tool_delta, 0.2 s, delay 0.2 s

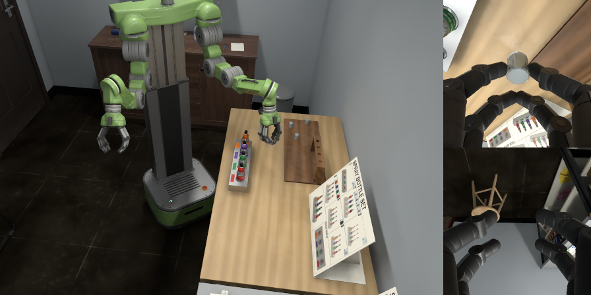R -420 965 1120, -2 87 -50, 100 0 -4, 40, tips 18 -28 146, 18 28 147, -18 28 146, -18 -28 146. L 252 1067 1315, 13 97 -21, 90 -2 44, 19, tips 18 18 146, 18 -17 146, -18 -6 146, -18 5 147. Base. Camera 1254, 1 65 76, 100 -2 0

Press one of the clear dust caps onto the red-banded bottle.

R500500500500500500501i500500500m500500500r500500500 L462391507506499521485t500491496i500513495m500515493r500484493 B500500500
